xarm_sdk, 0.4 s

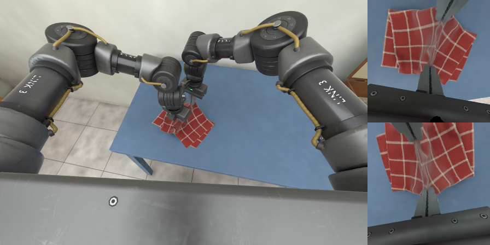R 570 -14 114, -5 3 -100, 48 88 0, 2. L 475 40 112, 19 -10 -98, -48 -88 0, 2. Base. Head 3 60. Camera 117 3 696, 50 3 -87, 5 -100 0
right.set_servo_cartesian([570.0, -13.9, 113.6, -179.9, -3.3, 151.1])
right.set_gripper_position(14)
left.set_servo_cartesian([475.2, 40.2, 112.3, -179.9, -12.5, -29.0])
left.set_gripper_position(14)
base.move(0.0, 0.0, 0.0)
head.move(2.9, 60.1)

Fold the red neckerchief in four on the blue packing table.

right.set_servo_cartesian([573.3, -17.0, 88.3, -180.0, -2.3, 151.0])
right.set_gripper_position(0)
left.set_servo_cartesian([478.2, 37.9, 87.5, -179.9, -13.7, -29.0])
left.set_gripper_position(7)
base.move(-0.1, 0.0, 0.0)
